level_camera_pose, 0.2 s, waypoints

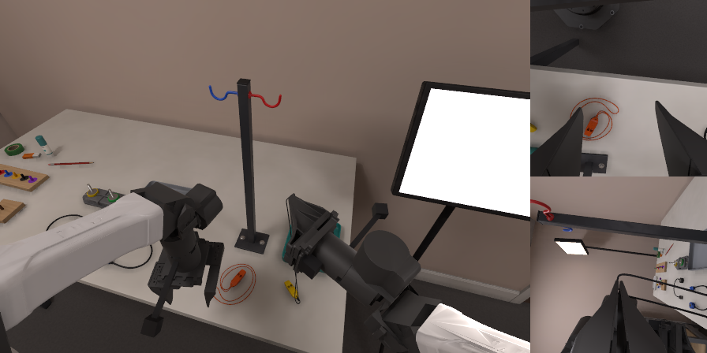R 55 381 350, -72 -8 69, -5 100 6, 1. L -154 566 245, 0 100 3, -100 -1 7, 75. Head 5 42. Camera 713, 0 68 74, 100 0 0
R514595337428492569495600506001 L461641311500600503400499507075 E500500

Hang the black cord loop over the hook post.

R514585341427488568493599509000 L462641311500600504400499507075
